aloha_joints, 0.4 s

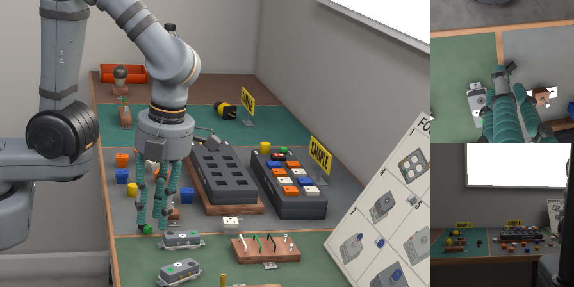R joints -1 27 -6 138 -14 61 97, 380 -67 860, -6 7 -100, -62 78 9, 31. Torso joints 621. Base. Camera 229 -1182 1425, 21 91 -34, 98 -20 7
[-0.013, 0.472, -0.096, 2.417, -0.241, 1.061, 1.693, 0.24, 0.621, 0.000, 0.000, 0.000]

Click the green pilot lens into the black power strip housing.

[-0.015, 0.490, -0.088, 2.465, -0.211, 0.978, 1.713, 0.24, 0.621, 0.000, 0.000, 0.000]
